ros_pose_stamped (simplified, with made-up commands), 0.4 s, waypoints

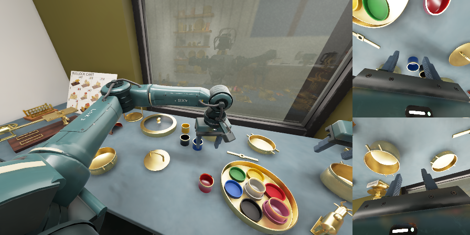R 569 -257 136, 41 1 -91, -2 100 0, 52. L 470 102 82, 10 7 -99, -48 87 1, 62. Base. Camera 108 43 415, 75 41 -51, 48 -88 0
right_pose: {position: {x: 0.5686, y: -0.2568, z: 0.1364}, orientation: {x: -0.010, y: 0.978, z: 0.001, w: 0.210}}
right_gripper: {position: 0.0518}
left_pose: {position: {x: 0.4703, y: 0.1017, z: 0.0820}, orientation: {x: -0.249, y: 0.967, z: 0.020, w: 0.056}}
left_gripper: {position: 0.0621}
base: {forward: 0.0000, left: 0.0000, turn_left: 0.000}

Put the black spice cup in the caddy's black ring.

right_pose: {position: {x: 0.5687, y: -0.2567, z: 0.1364}, orientation: {x: -0.010, y: 0.978, z: 0.001, w: 0.210}}
left_pose: {position: {x: 0.5186, y: 0.2148, z: 0.0707}, orientation: {x: -0.407, y: 0.913, z: 0.007, w: -0.003}}
